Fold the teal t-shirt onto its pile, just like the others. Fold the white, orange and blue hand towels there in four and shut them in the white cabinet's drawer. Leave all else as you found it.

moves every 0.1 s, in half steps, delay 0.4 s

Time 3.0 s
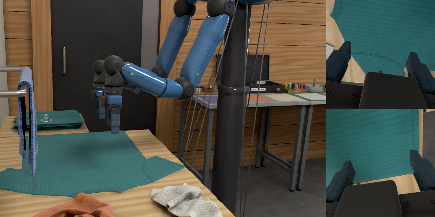C513 R426615688500600500471500596094e495568728 L456599582500600500471500596094e521565621

hold
R493490502500504500500 L500496500499500501500
R477478503499510501500 L497492497496500501500
R460462506497518503500 L496486496493502502500
R446448509499526504500 L494478494492502503500
R437438511499530504500 L493476493490502504500
R434434511499532504500 L491476492489502503500
R434432511497534506500 L493474490489502503500
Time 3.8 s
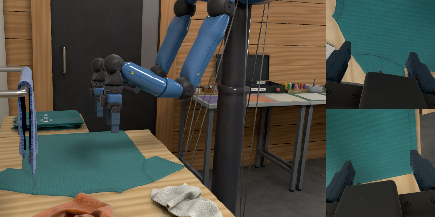C513 R422611689499600499478501598094e491566727 L456597581499600497471503596094e521565622

R434432511497534506500 L493472490490502504500
R432432512497532506500 L493474490490502504500
R432432512499532504500 L491474492489502503500
R432434512499532504500 L491474492487502504500
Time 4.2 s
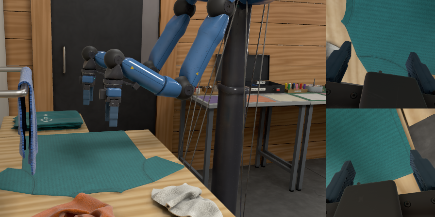C513 R407596691495600498503502600094e480560724 L454592580496599489473510596094e520565622

R431434511497532506500 L491474492487502504500
R432432512497532506500 L493474493489502503500
R432432512497532506500 L491472492489502503500
R437434511497532506500 L493474490490502504500
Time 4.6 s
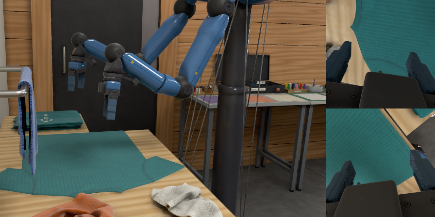C513 R394583694492600498525504597094e470553723 L452587578493598482474516595094e520564622

R437436511497532506500 L494474492490502504500
R446446509499526504500 L494478494492502503500
R459458508499518504500 L494484494493502502500
R476474505497512503500 L497492497496502501500
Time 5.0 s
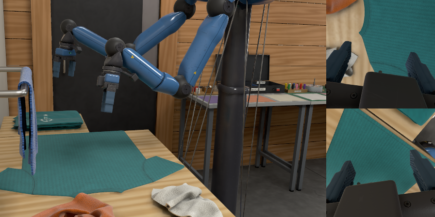C513 R378568696488599499548507588094e457541721 L450581576490596473474524594094e518564623

L500496500
hold
hold
hold
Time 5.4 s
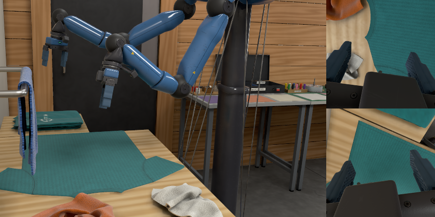C513 R367557698485599500563510577094e448527721 L449577574487594468476529593094e517564623

B500505501
B501516504
B501530507
R503496489503500500500 B501542509
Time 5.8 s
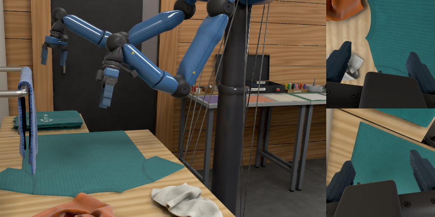C513 R367557698484599499563510577094e448527721 L449577574487594468476529593094e517564623

B501546510
B501544510
B501535508
B501520504
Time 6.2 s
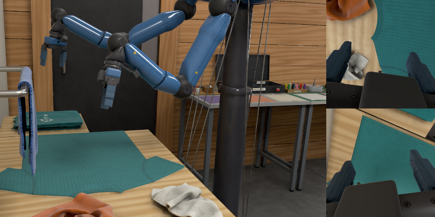C513 R369558689485599498562511578094e449527713 L453576566488593467474530592094e520564616

L496492518497500500500
hold
hold
hold
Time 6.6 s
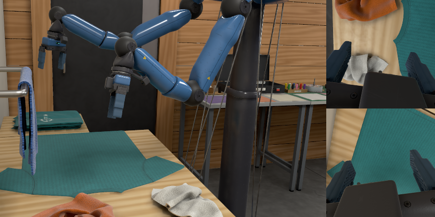C513 R376557661484599501560509580094e454527691 L463578541488594468471528592094e528564597

hold
hold
hold
hold
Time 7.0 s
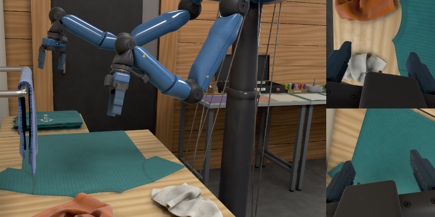C513 R374557667485599499560510579094e454527691 L461576546488593466472529591094e528564596

hold
hold
R501502501 L500502503 B500500500
R501512496e500514500 L503514497e500514500
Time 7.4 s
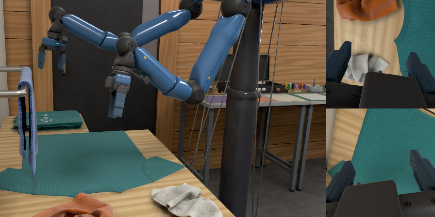C513 R375557663485599500560510579094e454527690 L462577543488594467471528592094e529564596

R503528494e500530500 L503530494e499530499
R501540496e500540500 L501542496e500540500
R499550501e503544500 L499550501e504542501
R499548504e501542501 L499546504e503542503
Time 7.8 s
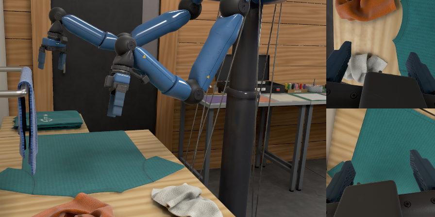C513 R375558665485599499560510579094e454527690 L462577545488594467472529591094e529564596

R500540503e500540500 L499538501e500540500
R501538501e500540500 L500538500e499540499
R501536499e500540500 L501538499e499540499
R501528499e497536500 L501528499e494538497
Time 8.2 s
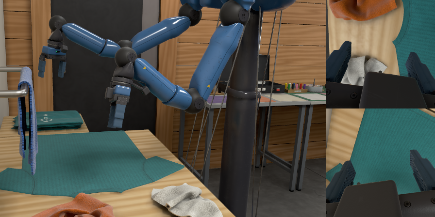C513 R375569664485599500560510579094e455537690 L462589544489594467472529591094e529574596

Re497520500 L500512500e494522497
hold
L501498501
hold
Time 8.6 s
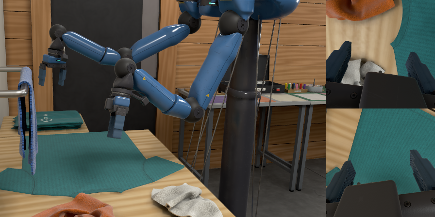C513 R375576664485599499560510579094e455544690 L462596544488594467472529591094e529581596

hold
R514510508501494501462 L509506514501500501462
R529520519501486501500 L519512532503500503500
R544530535503480503500 L528514549506500503500
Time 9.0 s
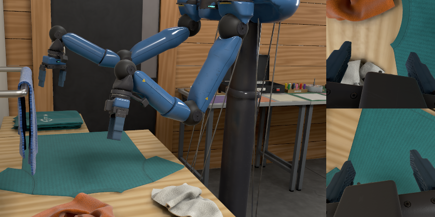C513 R375577664485599499560510579094e454547690 L462596544488594467471529591094e528584596

R554536544503476506500 L534518563507500504500
R566542550504472504500 L541522573507498504500
R572546553504470504500 L545524580509498506500
R572550553504468504500 L547526581509500506500
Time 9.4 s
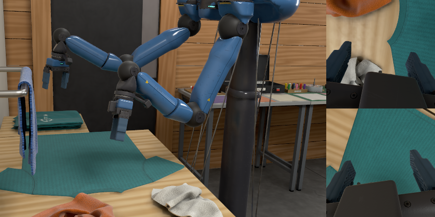C513 R380581668483599499552510585094e459556693 L466599550487594469471526592094e533587599

R574550553504468504500 L547528581509500506500
R573548554506468506500 L545528580509500506500
R573548554506468506500 L545526580510500507500
R573548554504468504500 L544524581510498507500
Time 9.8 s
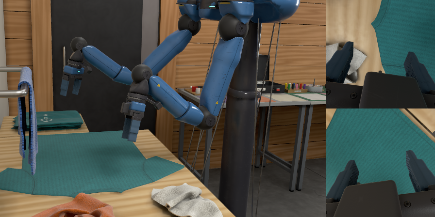C513 R394590678479598498534509594074e470570699 L474603565483595474469520593080e543591606

R572550553504468504500 L545526583510498504500
R572550553506466506500 L545526580510500504500
R573550551506466506500 L547528578509500506500
R573552548504468504500 L546532576509500506500
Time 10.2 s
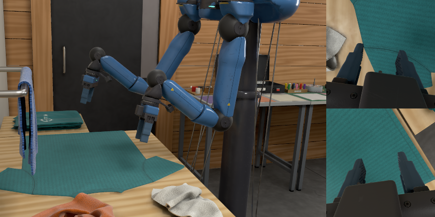C513 R412602692476597495506506600056e493586709 L485610586478596480468512594056e564594615

R570556546504470504500 L546538570509500506500
R569562541504476504500 L549546561509500506500
R566566536503484503500 L552554550
R558566529501492501500 L550560537
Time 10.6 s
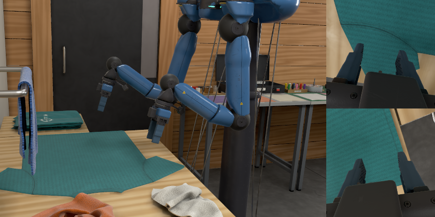C513 R428613703473596492480503598056e515593716 L495616603475596486467505594056e583592617

R550564520 L544560526503500500500
R540554514 L536552515
R527542509 L527540509
R514522505 L516522504
